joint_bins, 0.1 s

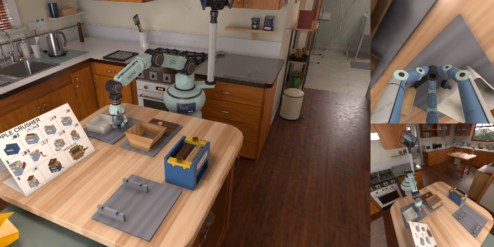R joints 41 56 50 4 70 65, 502 -448 970, 0 0 -100, -30 -96 0, 19, tips 0 -16 146, 15 9 146, -16 9 146. Torso joints 307. Base. Camera 2033 -170 1845, -86 7 -50, 9 100 -1

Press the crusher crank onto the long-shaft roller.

124 125 124 123 136 119 8 128 128 128 128 128 128 128 128 128 128 128 128 128
